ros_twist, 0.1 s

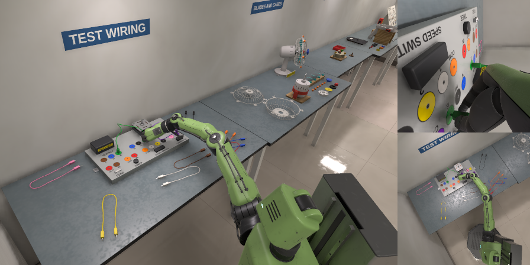R 448 -779 53, 49 -60 -64, 78 63 0, 0, tips 14 36 124, 16 56 125, 7 45 63, -11 44 56. Base. Camera 382 345 957, -15 -78 -61, -99 13 9

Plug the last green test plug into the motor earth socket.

twist: {linear: {x: -0.003, y: -0.006, z: -0.046}, angular: {x: 0.03, y: -0.01, z: -0.08}}
gripper: {position: 0.001}
thumb: {thumb_x: 0.000, thumb_y: 0.000, thumb_z: 0.000}
index: {index_x: 0.000, index_y: 0.000, index_z: 0.000}
middle: {middle_x: 0.000, middle_y: 0.000, middle_z: 0.000}
ring: {ring_x: 0.000, ring_y: 0.000, ring_z: 0.000}
cmd_vel: {linear: {x: 0.000, y: 0.000}, angular: {z: 0.00}}
